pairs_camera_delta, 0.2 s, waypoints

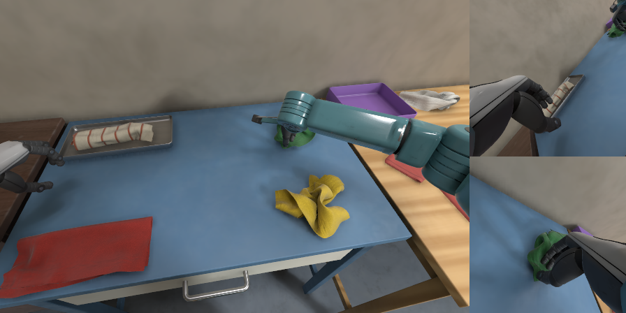R 162 -52 677, 2 63 78, 41 -71 56, 14, tips 15 30 124, 21 60 126, 4 58 126. L -382 34 456, 8 29 95, -18 94 -28, 33, tips 15 -22 125, 21 -70 125, 4 -71 125. Base. Head -9 49. Camera 1269, 0 -66 -75

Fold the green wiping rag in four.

R: position x=+2 y=+3 z=+4 rotation rx=+0.1 ry=+0.3 rz=-0.2 grip=-10 thumb thumb_x=+0 thumb_y=+5 thumb_z=+0 index index_x=+0 index_y=-6 index_z=+0 middle middle_x=+0 middle_y=-6 middle_z=+0 | L: position x=+0 y=+0 z=+1 grip=+1 thumb thumb_x=+0 thumb_y=+0 thumb_z=+0 index index_x=+0 index_y=+0 index_z=+0 middle middle_x=+0 middle_y=+0 middle_z=+0 | base forward=+0 left=+0 turn_left=+0.0 | head pan=+0.1 tilt=+0.0
